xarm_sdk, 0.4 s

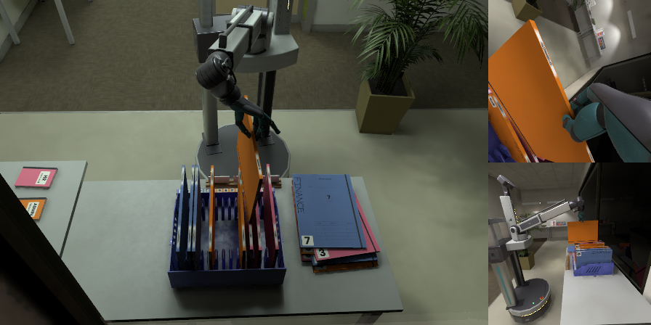R 795 -209 514, 42 -6 -91, -6 99 -9, 3, tips 19 49 117, 23 69 124, 4 65 125, -16 129 106, -27 76 107. Base. Camera 1590 -453 1359, -62 18 -76, 24 97 3
arm.set_servo_cartesian([794.7, -209.4, 514.1, -174.2, 24.5, -174.1])
arm.set_gripper_position(29)
arm.move_thumb(19.2, 48.7, 117.2)
arm.move_index(22.8, 68.8, 123.6)
arm.move_middle(4.3, 65.0, 125.5)
arm.move_ring(-16.1, 128.7, 105.6)
arm.move_little(-27.5, 75.8, 107.5)
base.move(0.0, 0.0, 0.0)

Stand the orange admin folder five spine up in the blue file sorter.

arm.set_servo_cartesian([795.8, -211.4, 513.9, -174.3, 24.6, -174.1])
arm.set_gripper_position(0)
arm.move_thumb(23.7, 80.5, 88.2)
arm.move_index(21.3, 51.1, 119.9)
arm.move_middle(4.7, 50.7, 120.3)
arm.move_ring(-16.0, 128.9, 105.5)
arm.move_little(-27.3, 75.8, 107.7)
base.move(48.2, -76.9, 0.1)
